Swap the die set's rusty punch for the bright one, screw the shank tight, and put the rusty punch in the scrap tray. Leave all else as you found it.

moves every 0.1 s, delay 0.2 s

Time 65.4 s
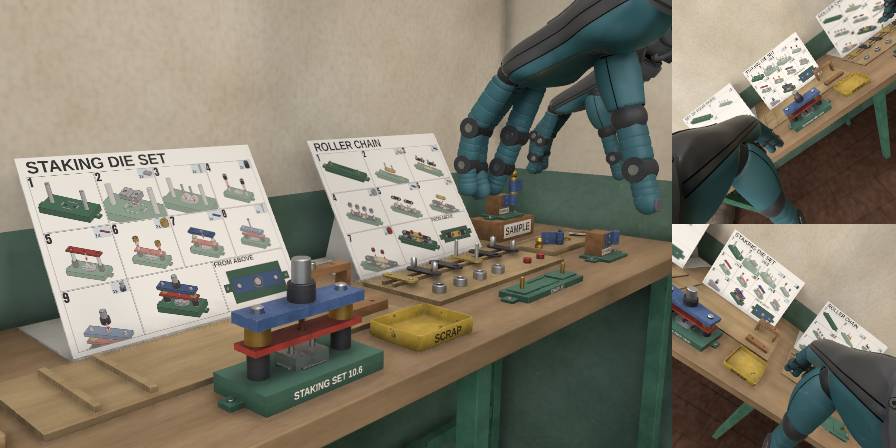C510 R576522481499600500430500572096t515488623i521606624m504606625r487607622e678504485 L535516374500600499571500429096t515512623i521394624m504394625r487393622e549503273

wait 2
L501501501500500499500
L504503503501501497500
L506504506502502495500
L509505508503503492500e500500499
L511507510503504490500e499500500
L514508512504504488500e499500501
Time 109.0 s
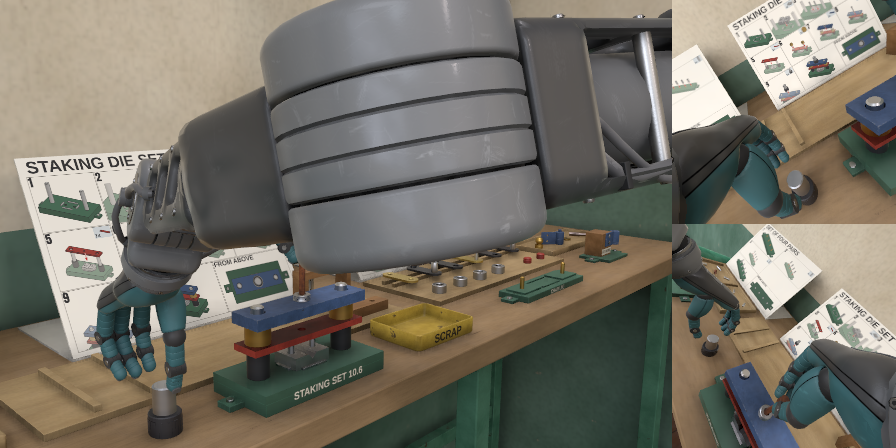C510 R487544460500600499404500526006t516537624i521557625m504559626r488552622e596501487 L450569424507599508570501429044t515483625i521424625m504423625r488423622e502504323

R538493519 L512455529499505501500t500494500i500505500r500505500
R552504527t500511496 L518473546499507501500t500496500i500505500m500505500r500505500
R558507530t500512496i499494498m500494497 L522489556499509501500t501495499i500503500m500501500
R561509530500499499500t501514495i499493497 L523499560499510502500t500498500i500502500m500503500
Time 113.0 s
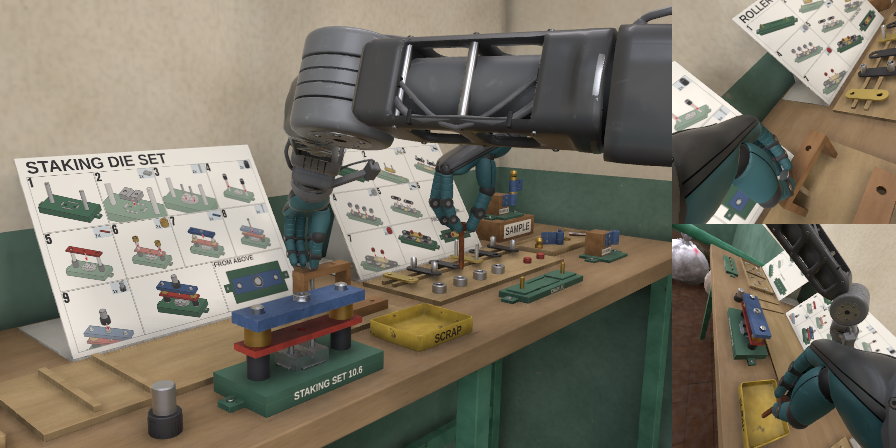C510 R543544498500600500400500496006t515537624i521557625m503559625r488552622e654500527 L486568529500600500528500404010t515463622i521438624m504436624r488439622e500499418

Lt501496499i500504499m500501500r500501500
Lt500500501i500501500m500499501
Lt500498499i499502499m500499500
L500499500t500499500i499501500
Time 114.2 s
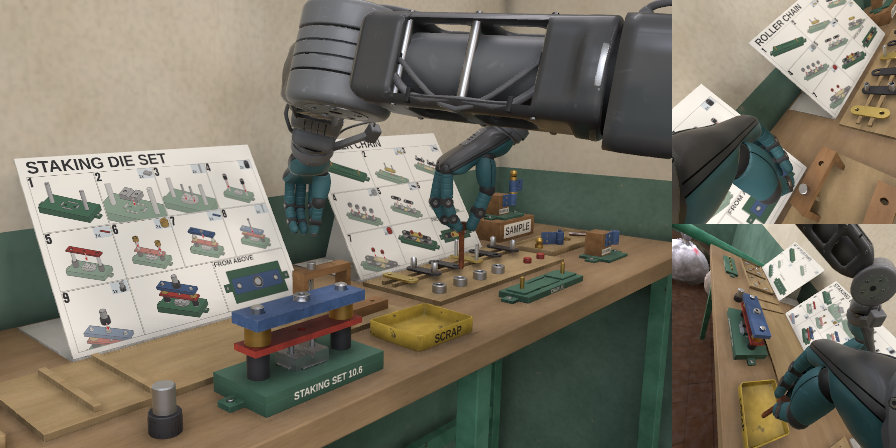C510 R543544498500600500400500496006t515537624i521556625m504559625r488552622e654500527 L486552529500600500528500404003t516459622i521443624m504439624r488442622e499493417

L500483450t500498501i500504500m500505500
L501488450t500496500i500504500m500505500
L501494469t500496500i500504500m500504500
Li500504500m500504500
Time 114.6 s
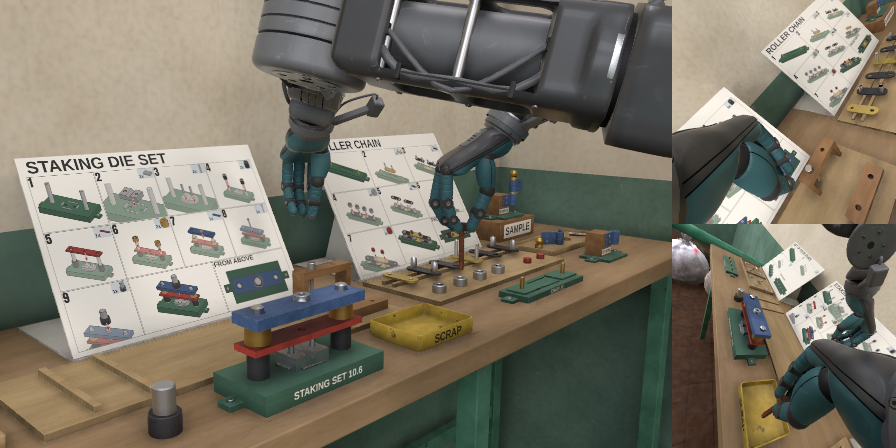C510 R543544498500600500400500496006t515537624i521556625m504559625r488552622e654500527 L486543514499600500529501404001t515460624i521444625m504444625r488448622e493486404

Lt500496498i500502499m500501499
Lt501489496i499506498m500503499
Lt502482493i499509496m500504498
L500501501t501488496i499507497m500502499
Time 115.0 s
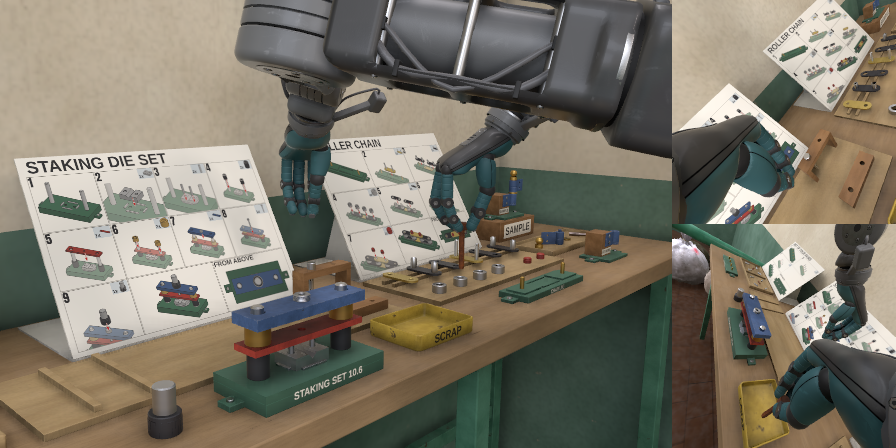C510 R543544498500600500400500496006t515537624i521556625m504559625r488552622e654500527 L487542510500600500528500404000t515458624i521447625m504448625r488449622e490485396

L501506508t501497499i500501499m500497500r500495500
L502513516t500512500i500491500m500490500r500488500
L503522525t500520501i500485501m500485501r500483500
L503527531t500519501i500487500m500486501r500488500
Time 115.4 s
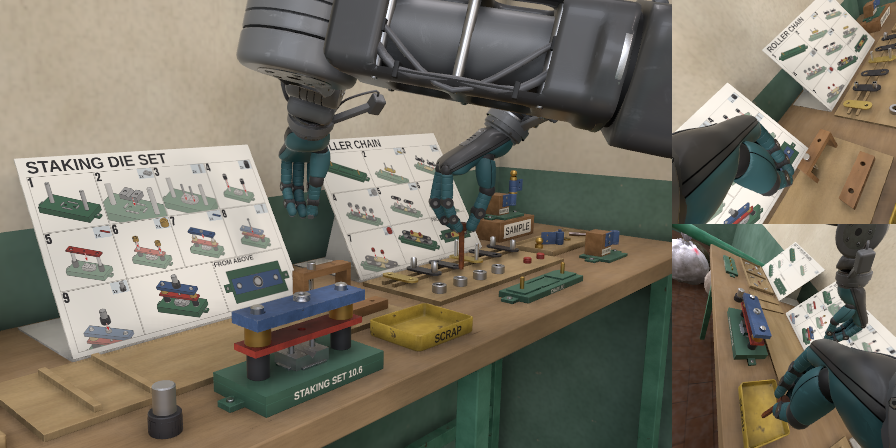C510 R543544498500600500400500496006t515537624i521556625m504559625r488552622e654500527 L487544511500600500528500404000t515455623i521445625m504447625r488446622e491485397

L503531530t500511501i500493500r500493500
L503529526m500497500
L502525517e509512520
L501519510e506508513
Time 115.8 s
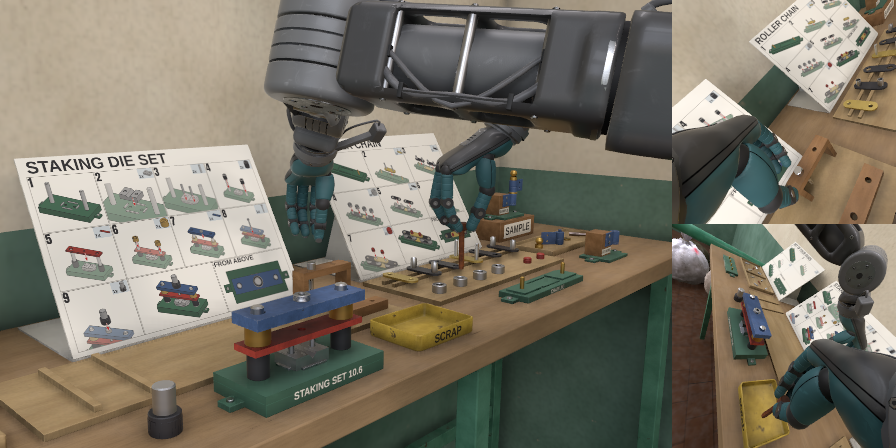C510 R543544498500600500400500496006t515537624i521556625m504559625r488552622e654500527 L488555523500600500528500404027t515474624i521432625m504432626r488432622e495491409

L499511504e503503506
Le501501503
L500500500
hold
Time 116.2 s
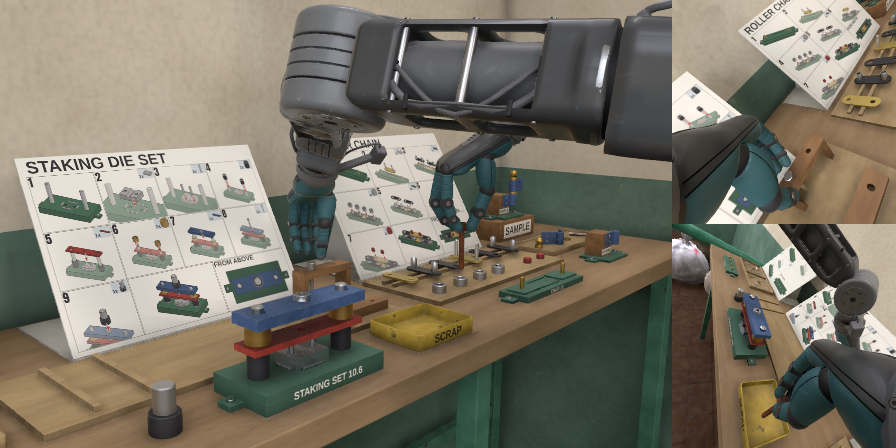C510 R543544498500600500400500496006t515537624i521556625m504559625r488552622e654500527 L488562527500600500528500404028t515475625i521432625m504432625r488431622e498495415

hold
hold
L496504504t500498500i500501500r500503500
L493509508t501493498i500503499m500502499
L494512508t500497500i500503500m500503500
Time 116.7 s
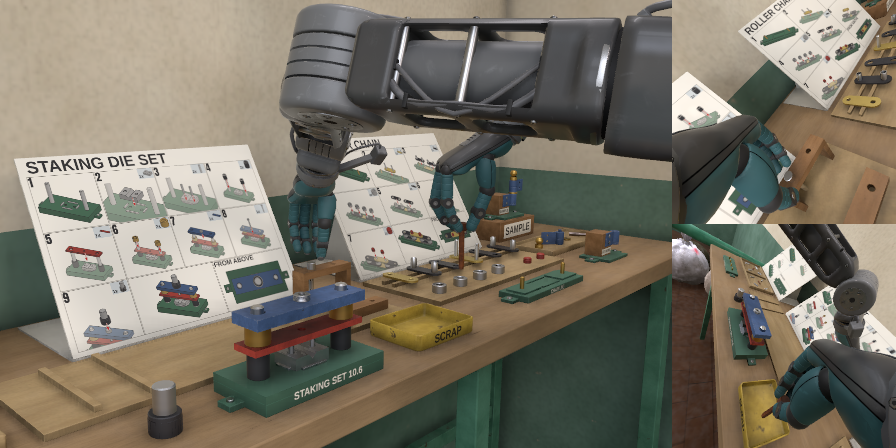C510 R543544498500600500400500496006t515537624i521556625m504559625r488552622e654500527 L489562527500600500528500404028t515475625i521432625m504432625r488431622e498495415

L497511504t500494499i500503500m500502500
L498511501t501490498i500505499m500502500
L499510500t500501500i500501500m500501500
L500506501i500499500
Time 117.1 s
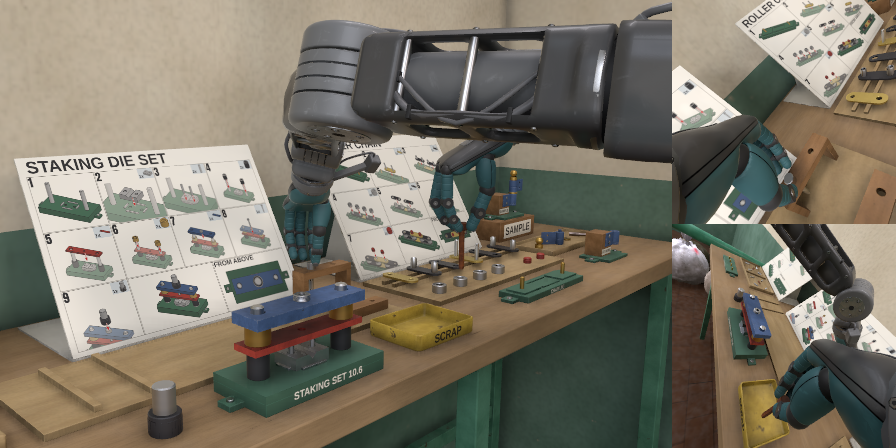C510 R543544498500600500400500496006t515537624i521556625m504559625r488552622e654500527 L487566529500600500528500404020t515470624i521435625m504434625r488434622e499498418

Lt499507502i500497501
Li500496501
Lt500498501i500501501m500505500r500506500
Lt500497500i500503500
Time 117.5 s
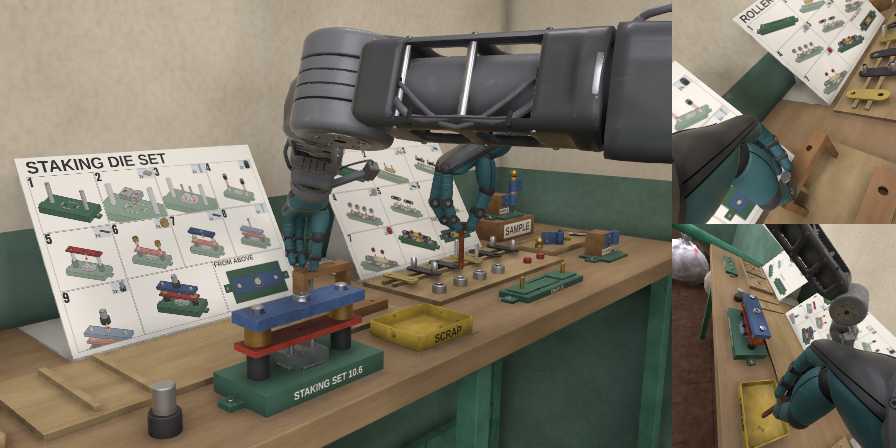C510 R543544498500600500400500496006t515537624i521556625m504559625r488552622e654500527 L486568530500600500528500404018t515469624i521437625m504435625r488434622e500500418

Rt501509498 Lt500496500i500504500m500505500r500506500
Lt500495500i500505500m500505500r500506500
Lt500495500i500504500m500505500r500506500
Lt500494500i500505500m500505500r500506500
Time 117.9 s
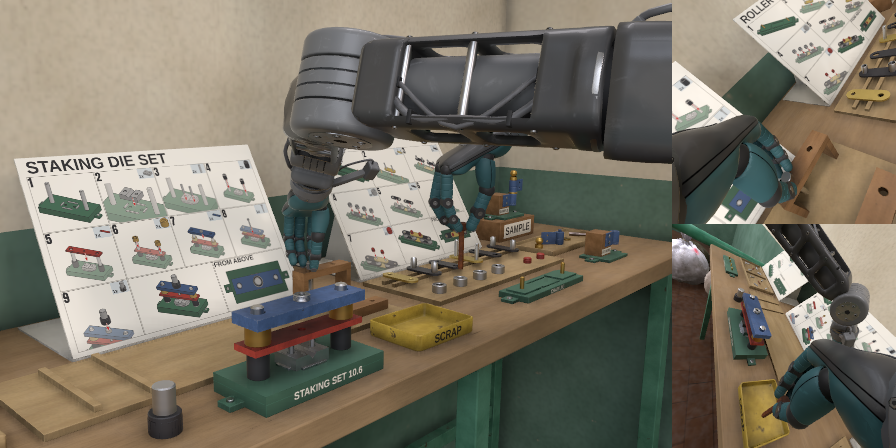C510 R543544498500600500400500496006t515536624i521556625m504559625r488552622e654500527 L486568530500600500528500404012t515468625i521440625m504440625r488440622e500499418

Lt500498499i500499500m500505500r500506500
Lt500493498i500503499m500501499r500503500
Lt501487495i500506497m500502498
Lt502480493i499510496m500503497
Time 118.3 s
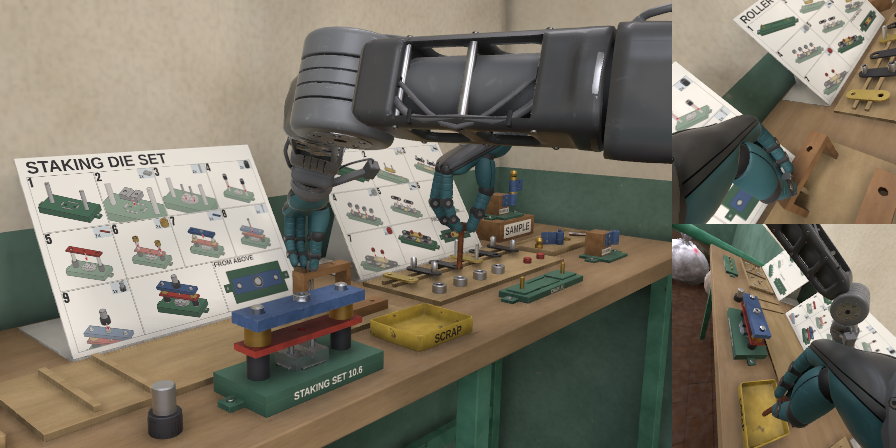C510 R543544498500600500400500496006t515536624i521556625m504559625r488552622e654500527 L486568530500600500528500404009t515467625i521441626m504445626r487448622e500499418

Lt502480493
Lt502482494i499510497m501504498
hold
hold
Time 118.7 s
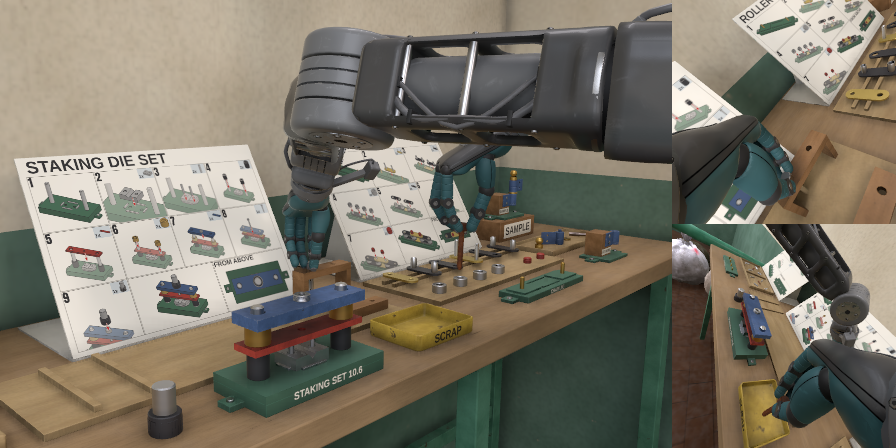C510 R543544498500600500400500496006t515536624i521556625m504559625r488552622e654500527 L486568529500600500528500404006t515465624i521442625m504444625r487448622e500499418

L500494499
L500484499
L500472500
L499466499
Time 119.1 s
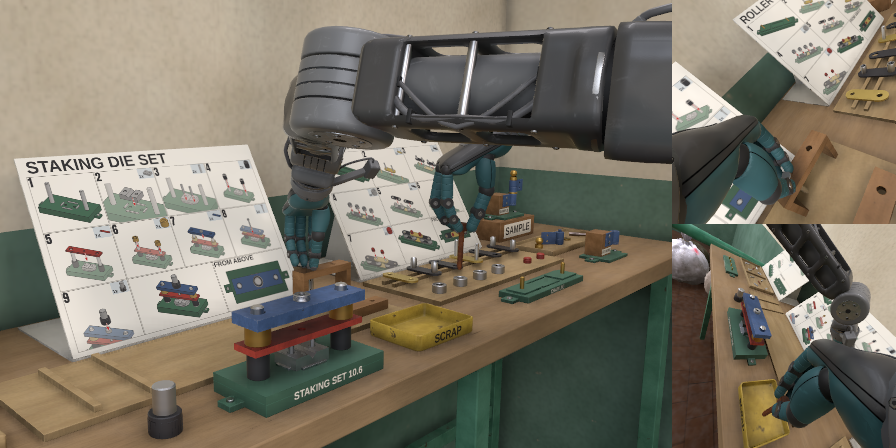C510 R543544498500600500400500496006t515536624i521556625m504559625r488552622e654500527 L486566529500600500528500404006t515464624i521442626m504444625r487448622e500499418

L499464498e499480497
L500465495e498480494
L501470482
L501477466
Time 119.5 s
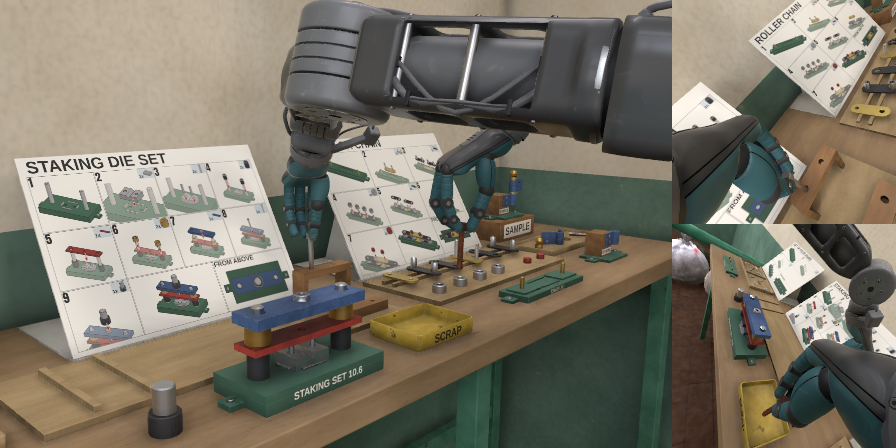C510 R543544498500600500400500496006t515536624i521556625m504559625r488552622e654500527 L486553529500600500528500404006t515464624i521442626m504444625r487448622e499493416

L500483450
Rt499510497 L500485440
L501485436e483490436
L502486435e488494435
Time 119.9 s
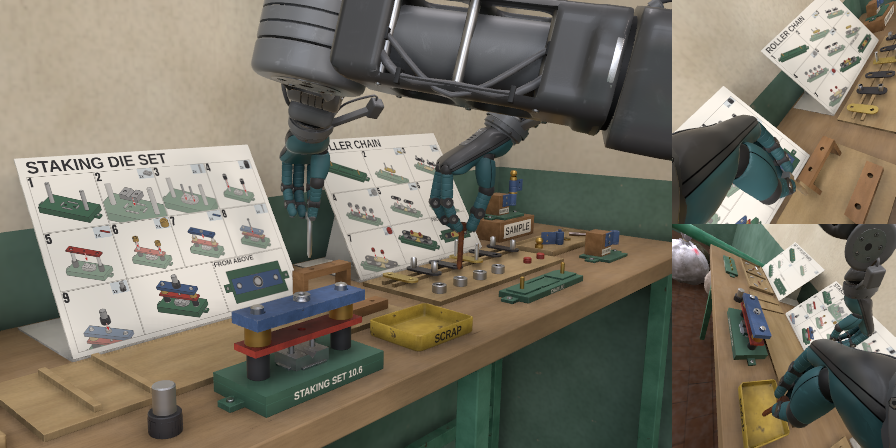C510 R543544498500600500400500496006t515536624i521556625m504559625r488552622e654500527 L486544514499600500529501404006t515464624i521442626m504444625r487448622e493487404

L502488438e493499439
L501491442e497504442
L500496447e501506448
L500501451
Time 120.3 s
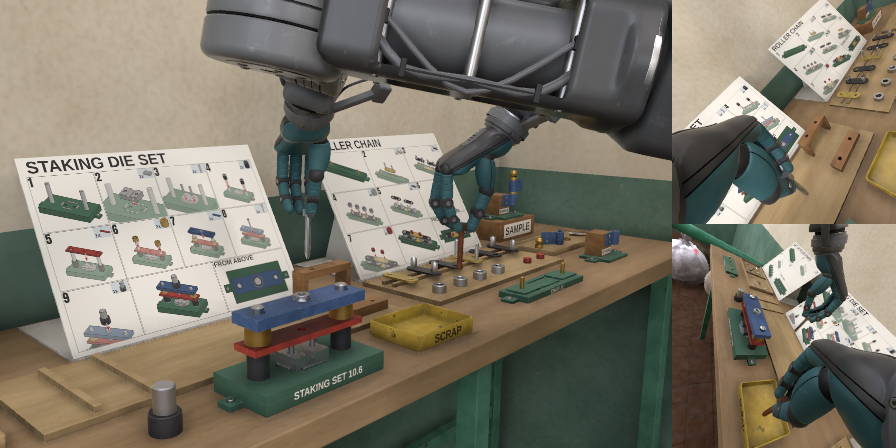C510 R543544498500600500400500496006t515536624i521556625m504559625r488552622e654500527 L487538488499600501529501404006t515464624i521442626m504444625r487448622e487485377

Rt500511496 L500506453
L500505456
L500504464i499511496m500505498
L500503475
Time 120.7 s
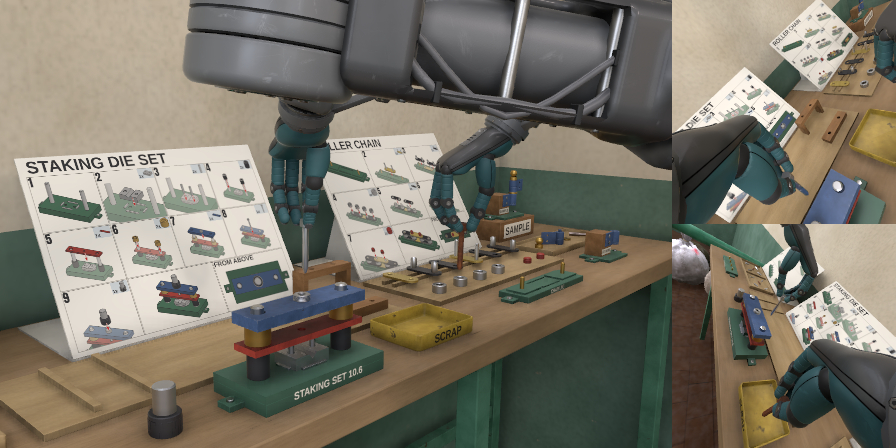C510 R543544498500600500400500496006t515537624i521556625m504559625r488552622e654500527 L487539468500600501529501404006t515464624i521442626m504444625r487448622e488489357

L500502487
hold
hold
hold
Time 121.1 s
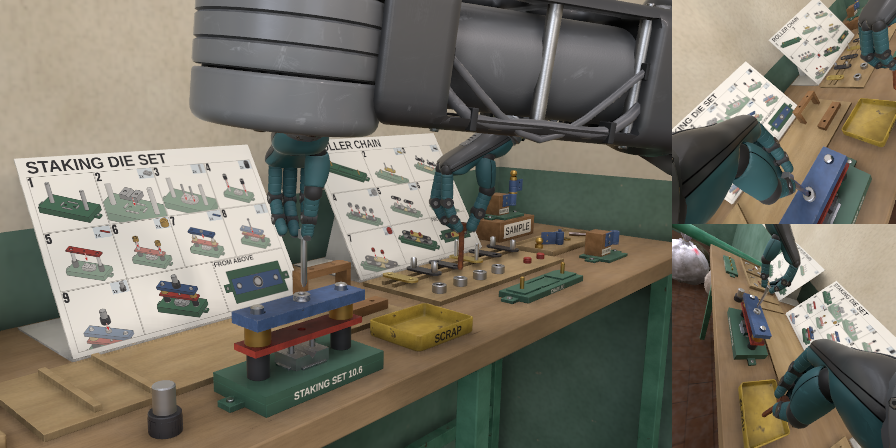C510 R543544498500600500400500496006t515537624i521556625m504559625r488552622e654500527 L487540459500600500528500404006t515464624i521442626m504444625r487448622e490493345

hold
L498504499503500501500
L497508499507500501500t503484495
L498510498506500501500
L500510499
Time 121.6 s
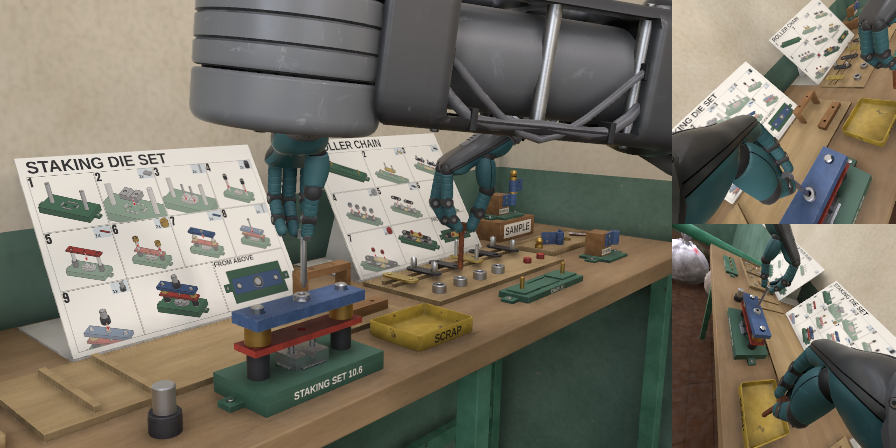C510 R543544498500600500400500496006t515537624i521556625m504559625r488552622e654500527 L486540459499600502528502404006t515464624i521442626m504444625r487448622e491493345

L500513501
L500517501
L500521500
L500522499
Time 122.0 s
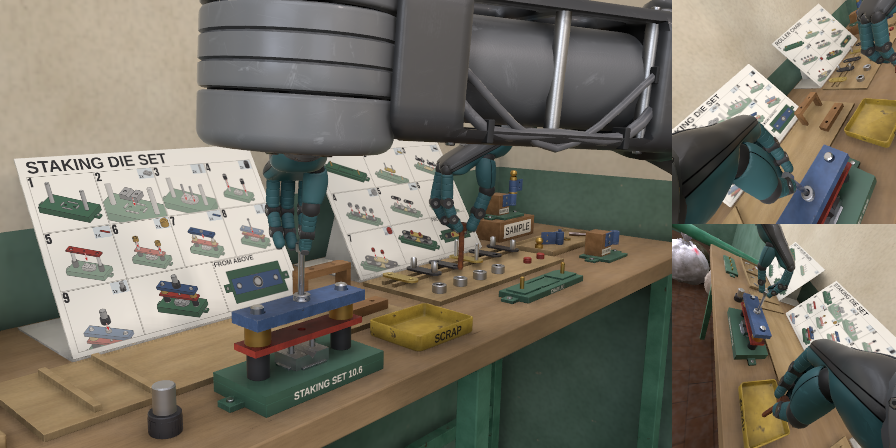C510 R543544498500600500400500496006t515537624i521556625m504559625r488552622e654500527 L486545459498600507528507404006t515464624i521442626m504444625r487448622e491495342

L500520500
L500516500
L500513500
L500510500
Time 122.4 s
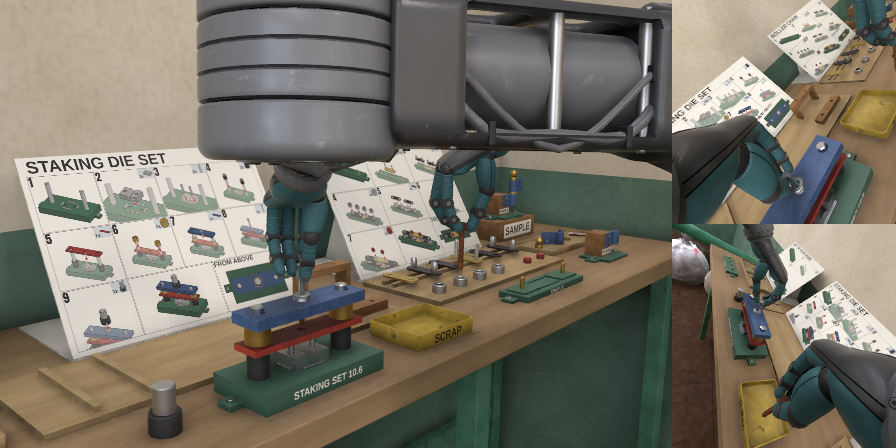C510 R543544498500600500400500496006t515537624i521556625m504559625r488552622e654500527 L486553459499600507528507404006t515464624i521442626m504444625r487448622e491497342

L500506500
Rt501511496m501492496 L500503500i499512495
hold
hold
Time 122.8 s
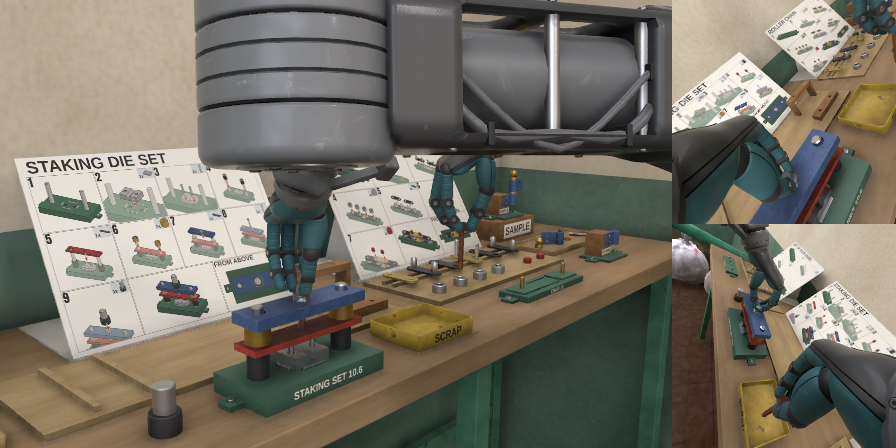C510 R543544498500600500400500496006t515537624i521556625m504559625r488552622e654500527 L486558459498600507528507404006t515464624i521442626m504444625r487448622e491498343

Lt501488496i500509497m500504499
Lt500496499i500503499m500501499
Lt500501500i500499500m500499500r500499500
Lt500503500i499497500m500497500r500496500
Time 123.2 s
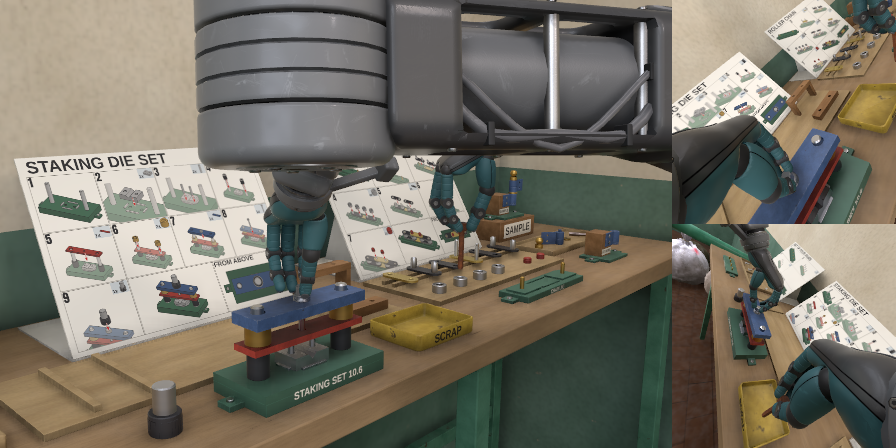C510 R543544498500600500400500496006t515537624i521556625m504559625r488552622e654500527 L486558459498600507528507404006t515464624i521442625m504444625r487448622e491498343

Lt500505500i500495500m500495500r500494500
Lt500508500i500493500m500491500r500486500
Lt500506500r500489500
Lt500503500i500498500m500496500
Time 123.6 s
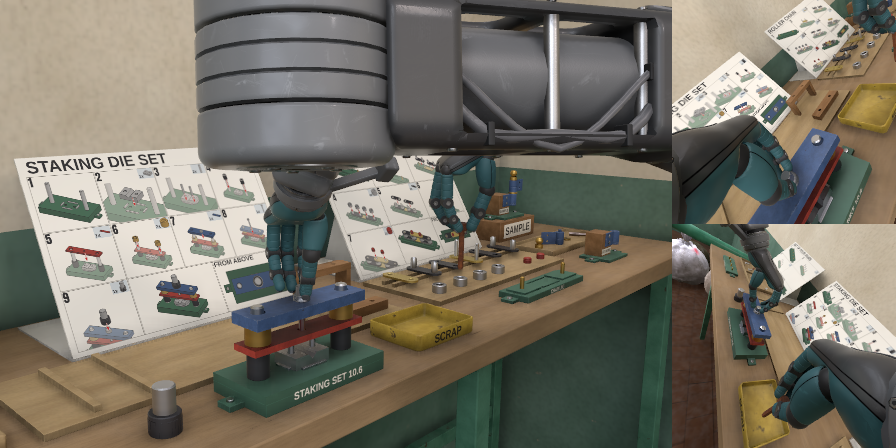C510 R543544498500600500400500496006t515536624i521556625m504559625r488552622e654500527 L486558459498600507528507404012t515467625i521438626m504441625r487445622e491498343

Li500501500
hold
L500498500t500502500i500498500m500498500r500497500
L500490500
L498482498500499500500t500505500i500495500m500495500r500495500
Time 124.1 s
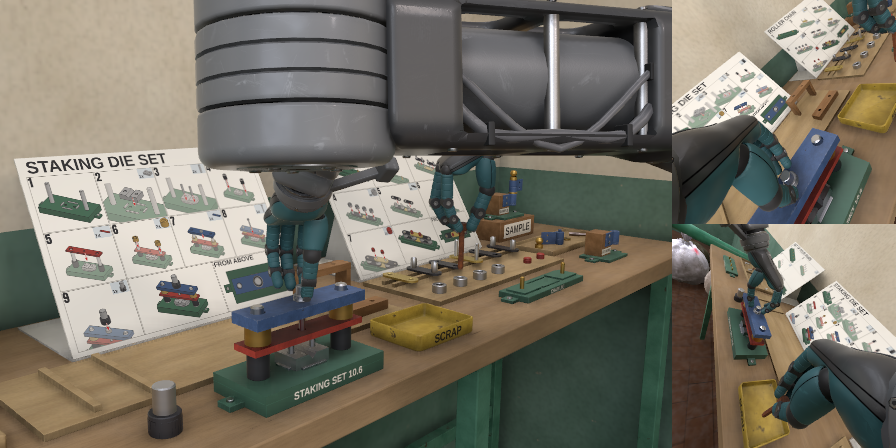C510 R543544498500600500400500496006t515536624i521556625m504559625r488552622e654500527 L486558459498600507528507404023t515472625i521434626m504434625r487434622e491498343

L488481489499493500500t500510500i500491500m500490500r500491500
L477486477499486499500
L465494465498479499500
L458499458497474498500
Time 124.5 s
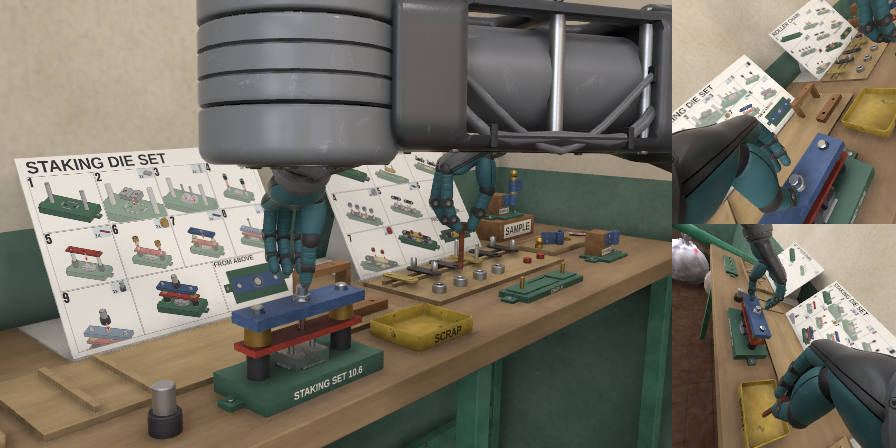C510 R543544498500600500400500496006t515536624i521556625m504559625r488552622e654500527 L484552457498600506532506405034t515478625i521429626m504428625r487428622e492497341

L453503455497472498500
L454505456497472499500
L460514461498476499500
L468524469498480499500
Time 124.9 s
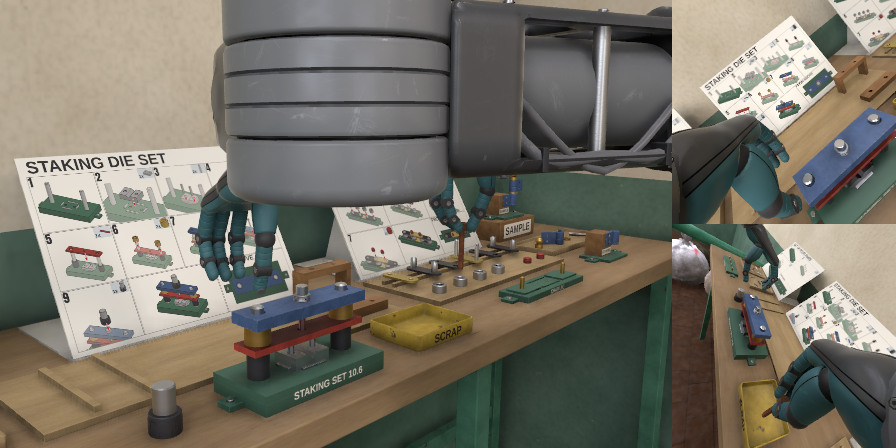C510 R543544498500600500400500496006t515536624i521556625m504559625r488552622e654500527 L468551441499600503561502421045t515483625i521424626m504423625r487423622e497500331

L477533477499485500500
L483537484499489500500
L489533489500493500500
L492524492500495500500
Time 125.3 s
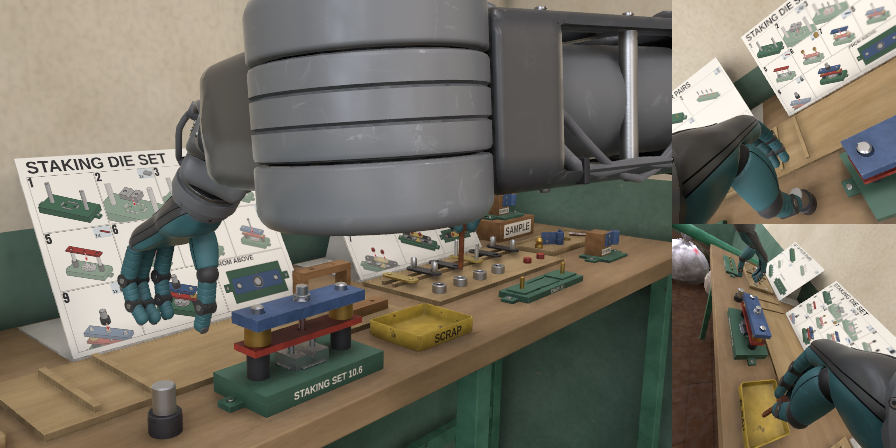C510 R543544498500600500400500496006t515536624i521556625m504559625r488552622e654500527 L454560428500600500582500443045t515483625i521424626m504423625r487423622e499502327

L496512496
hold
hold
hold
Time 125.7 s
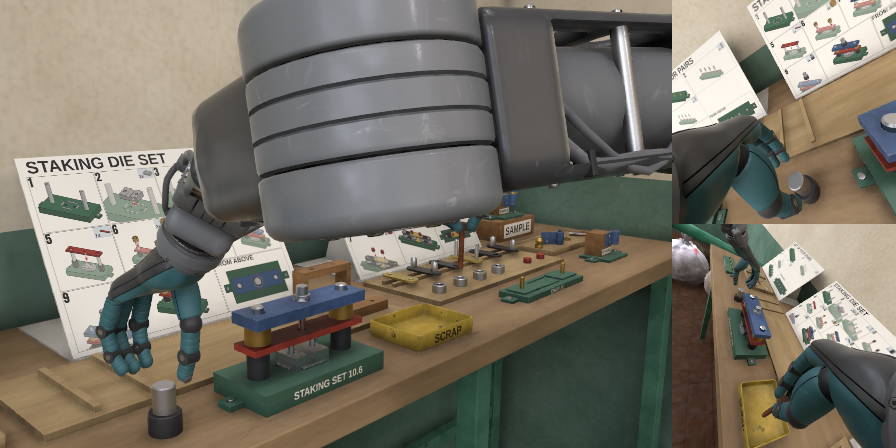C510 R543544498500600500400500496006t515536624i521556625m504559625r488552622e654500527 L451570424500600500586500449045t515483625i521424626m504423625r487423622e499502327

hold
hold
L500500501
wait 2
Rt499511497
hold
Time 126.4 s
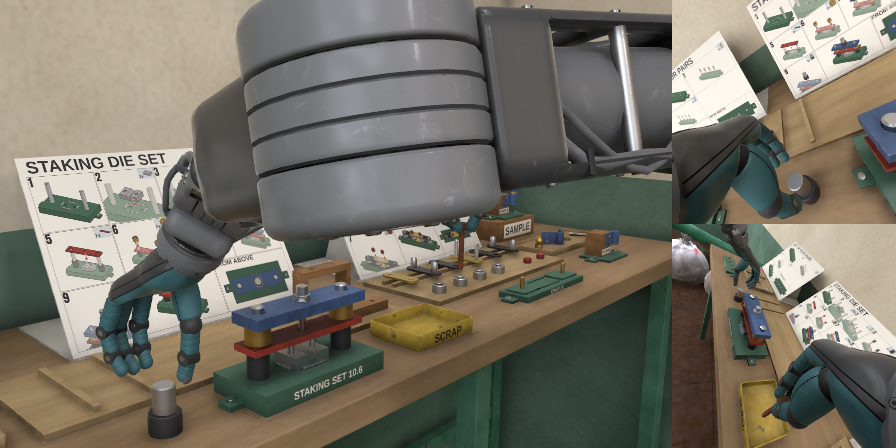C510 R543544498500600500400500496006t515536624i521556625m504559625r488552622e654500527 L451570424500600500586500449045t515483625i521424626m504423625r487423622e499502327

L500501501
L500507501
L500514501
Rt500512496 L500521500
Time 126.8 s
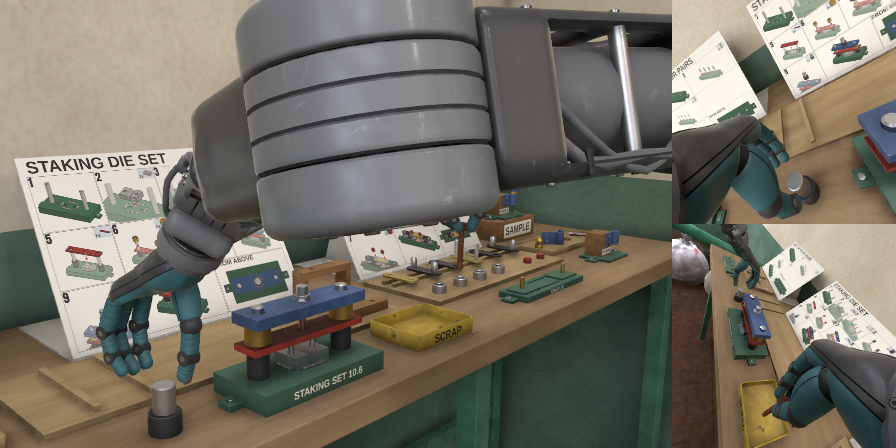C510 R543544498500600500400500496006t515536624i521556625m504559625r488552622e654500527 L451570425500600500586500449045t515483625i521424626m504423625r487423622e499502327

L500525500
Rt500513495 L500523500
L500518500t500497500i500501500r500503500
L500514500t501492499i500504499m500502499
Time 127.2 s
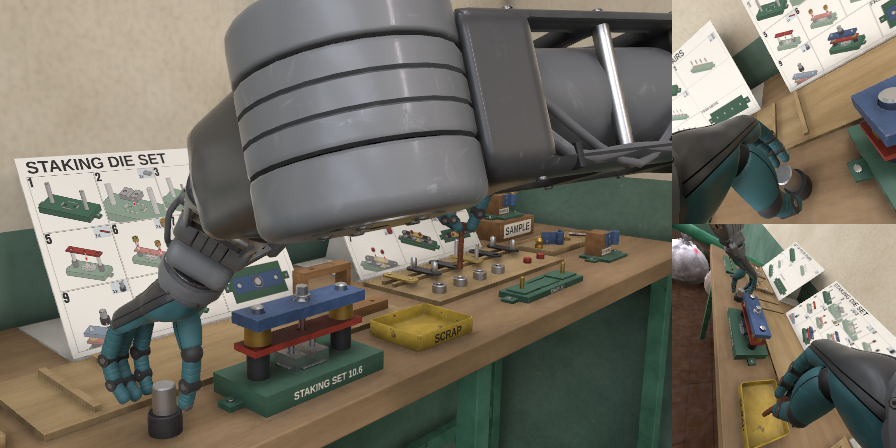C510 R543544498500600500400500496006t515536624i521556625m504559625r488552622e654500527 L451579425500600500586500449045t515483625i521424626m504423625r487423622e498503329

Rm500491496 L500512500t500497500i500503500m500503500
L500507500t500494499i500504500m500502500
Lt500502500i500500501m500502500
Lt500502500i500499500m500501500
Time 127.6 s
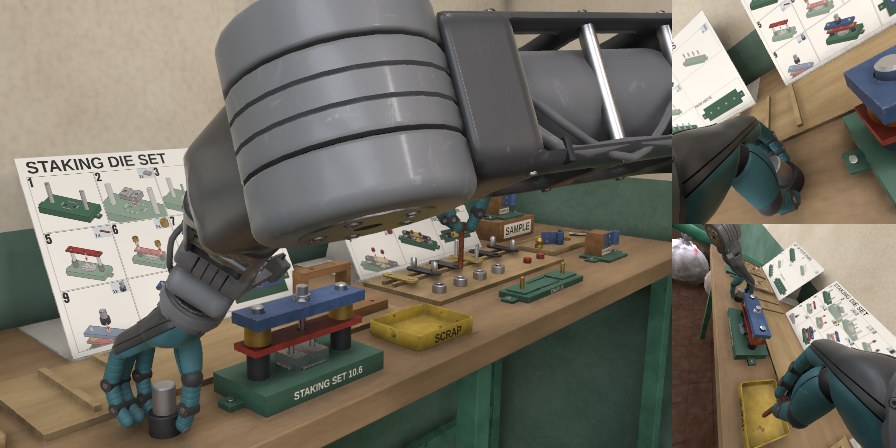C510 R543544498500600500400500496005t515537624i521556625m504559625r488552622e654500527 L451585425500600500586500449038t515479624i521427625m504425625r487426622e497503331

Lt500502500i500506499m500505500r500506500
Li500507499m500510500
Lt500501500i500505500m500507500r500506500
Li500499500m500505500r500505500
Lt500497500i500501500m500499500r500505500
